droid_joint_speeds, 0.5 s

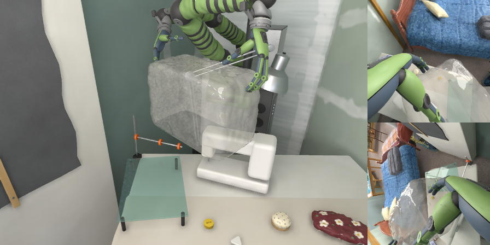R joints -73 74 -1 37 39 59 67, 143 620 598, -86 47 -21, 44 45 -78, 118, tips 15 -28 141, 23 111 144, 6 111 144. L joints 59 34 -112 93 72 86 -5, -181 742 577, 52 13 -85, 79 -45 41, 118, tips 15 28 141, 23 -111 144, 6 -111 144. Torso joints 586. Camera -396 1509 806, 42 -78 -47, -88 -48 0

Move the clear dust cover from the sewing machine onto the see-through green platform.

[-0.05, 0.09, -0.15, -0.07, -0.03, -0.25, 0.32, 0.00, 0.000, 0.000, 0.000, 0.000, 0.000, 0.000, 0.000, 0.000, 0.000, 0.10, 0.11, 0.34, -0.47, 0.13, 0.01, 0.12, 0.08, 0.000, 0.000, 0.000, 0.002, 0.000, 0.001, 0.000, 0.000, 0.000, -0.001]
